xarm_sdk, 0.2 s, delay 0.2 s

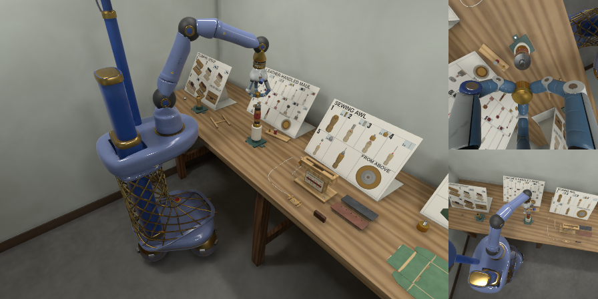R 474 -206 1062, -2 1 -100, -46 89 2, 26, tips 0 -22 132, 17 10 132, -19 11 132. Base. Camera -375 -1141 1659, 45 66 -60, 82 -58 -3
arm.set_servo_cartesian([474.1, -205.7, 1062.5, 179.0, -0.5, -152.8])
arm.set_gripper_position(157)
arm.move_thumb(0.0, -21.8, 131.7)
arm.move_index(17.5, 9.9, 131.9)
arm.move_middle(-18.7, 10.6, 131.7)
base.move(0.0, 0.0, 0.0)

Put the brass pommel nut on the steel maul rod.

arm.set_servo_cartesian([471.8, -210.7, 1062.1, 179.4, -0.1, -152.7])
arm.set_gripper_position(70)
arm.move_thumb(0.0, -14.4, 127.7)
arm.move_index(6.9, 3.7, 125.5)
arm.move_middle(-7.8, 4.1, 124.3)
